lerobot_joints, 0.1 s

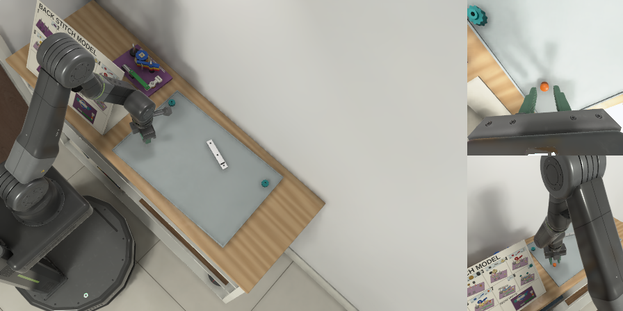R joints -2 46 103 0 31 23, 478 -53 896, 0 0 -100, -37 -93 0, 34. Torso joints 539. Base. Camera 96 -619 2376, 35 18 -92, 67 -73 11
{"j1.pos": -1.6, "j2.pos": 45.9, "j3.pos": 103.2, "j4.pos": 0.1, "j5.pos": 30.9, "j6.pos": 23.5, "grip.pos": 31, "t1.pos": 539.0, "forward.pos": 0.0, "left.pos": 0.0, "turn_left.pos": 0.0}

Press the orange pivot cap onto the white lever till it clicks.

{"j1.pos": -1.7, "j2.pos": 46.0, "j3.pos": 103.3, "j4.pos": 0.1, "j5.pos": 30.9, "j6.pos": 23.6, "grip.pos": 31, "t1.pos": 539.0, "forward.pos": 0.2, "left.pos": 0.2, "turn_left.pos": 0.0}
